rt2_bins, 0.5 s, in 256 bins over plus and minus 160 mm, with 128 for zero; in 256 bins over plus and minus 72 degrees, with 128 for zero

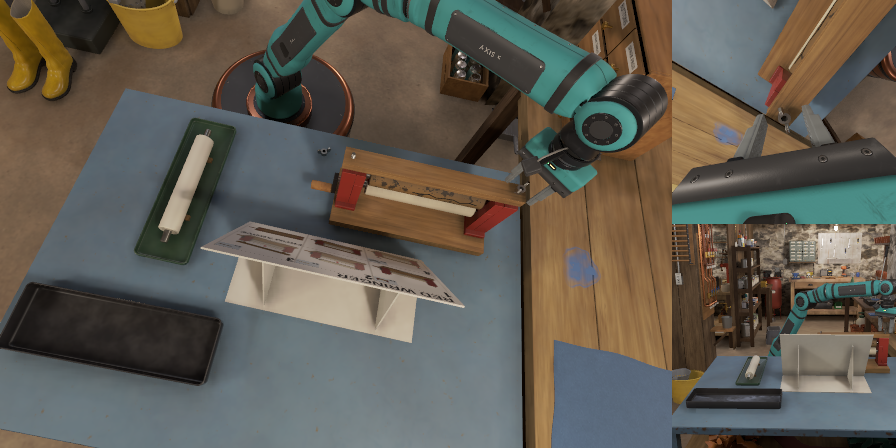R 549 682 221, 0 0 -100, -62 -78 0, 50. Camera 966 345 805, -38 0 -93, -25 96 10

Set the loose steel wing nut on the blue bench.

0 128 127 128 128 128 128 255
